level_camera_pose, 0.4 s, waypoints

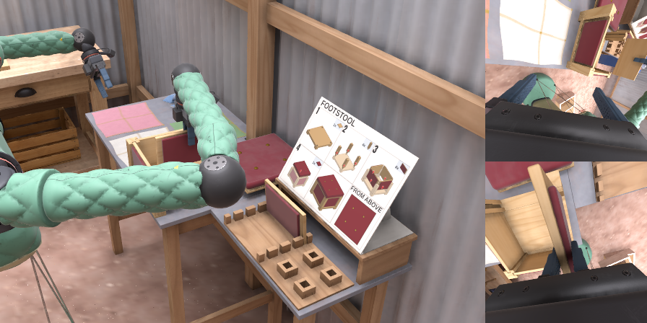R -162 846 1483, 0 100 1, 45 1 -89, 21. L -504 852 1862, 43 76 -49, 37 -64 -67, 110. Base. Camera 1103, 0 53 85, 100 -1 0
R459712621500600501545501411021 L374713716543576451537436433110 B500500500

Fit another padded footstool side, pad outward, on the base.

R460713621500600500545500411000
